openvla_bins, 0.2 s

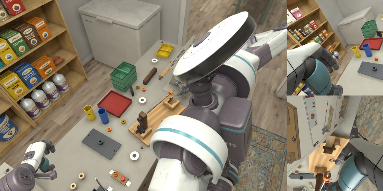R 226 -45 1247, -83 47 -30, 26 80 54, 38, tips 22 18 153, 22 99 155, 9 54 91. L -391 264 798, 1 47 88, 34 83 -45, 47, tips 21 -24 153, 33 -91 155, 9 -92 155. Base. Camera 1907, -6 -65 -76

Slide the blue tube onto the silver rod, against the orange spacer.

139 117 116 134 95 112 113 128 122 128 128 134 128 128 128 129 128 128 128 128 128 128 100 128 128 128 128 128 128 128 128 128 128 128 128
